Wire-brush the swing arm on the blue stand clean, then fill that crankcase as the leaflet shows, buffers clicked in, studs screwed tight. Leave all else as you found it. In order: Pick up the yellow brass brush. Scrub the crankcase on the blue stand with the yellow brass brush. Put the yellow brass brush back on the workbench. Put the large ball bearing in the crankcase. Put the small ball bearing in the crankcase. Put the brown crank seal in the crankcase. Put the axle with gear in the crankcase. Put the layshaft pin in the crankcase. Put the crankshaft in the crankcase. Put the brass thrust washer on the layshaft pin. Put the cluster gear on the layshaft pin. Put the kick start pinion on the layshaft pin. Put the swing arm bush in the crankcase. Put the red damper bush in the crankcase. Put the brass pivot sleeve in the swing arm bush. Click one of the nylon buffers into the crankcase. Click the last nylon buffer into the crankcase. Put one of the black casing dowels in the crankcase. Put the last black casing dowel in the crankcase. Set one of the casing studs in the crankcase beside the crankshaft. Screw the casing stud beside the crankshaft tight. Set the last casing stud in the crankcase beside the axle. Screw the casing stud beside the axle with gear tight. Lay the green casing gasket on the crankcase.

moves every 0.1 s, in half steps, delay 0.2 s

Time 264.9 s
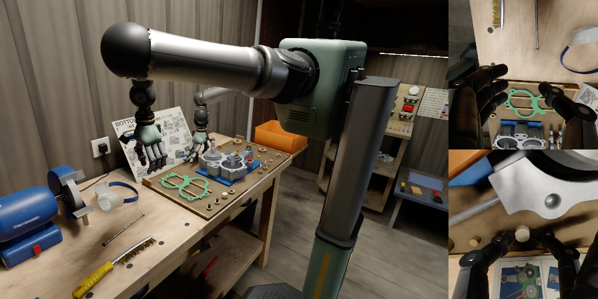C524 R469645564500600499440499420018t500480645i523602630m500516647r477600632e535540556 L436596443500600500420500560042t500531644i523470646m500471646r477471646e455504376

R506488499t500513495i500494505m500481492r500493505
R506474499i500493504r500493505
R504460498i500493504r500493504
R501448492i500493504r500494504
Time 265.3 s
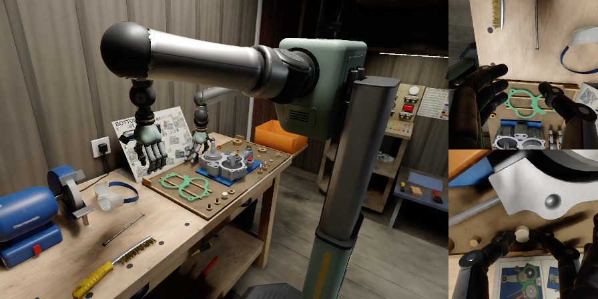C524 R469643564500600499440499420016t500481645i523594636m500514646r477592638e536539558 L436596443500600500420500560042t500531644i523470646m500471646r477471646e455504376

R492432479i500493504
R486424466i500493504r500495502e481450494
R476420449i500493504r500498501e472436481
R475422439i500494503r500498501e469432472
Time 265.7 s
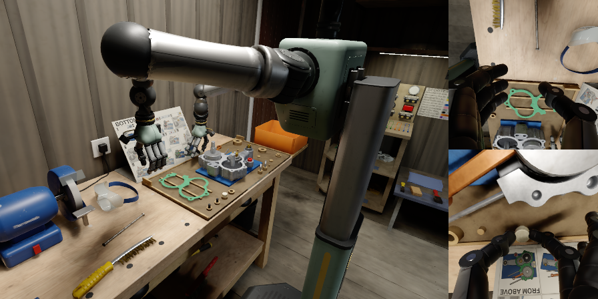C524 R468633562500600500440499420016t500481645i523586641m500514646r477586642e537534561 L436596444500600500420500560042t500531644i523470646m500471646r477471646e455504376

R493432429r500496502e478438481
R512440421r500497501e491438493
R536456418e503454504
R554470422r500498501e511462511
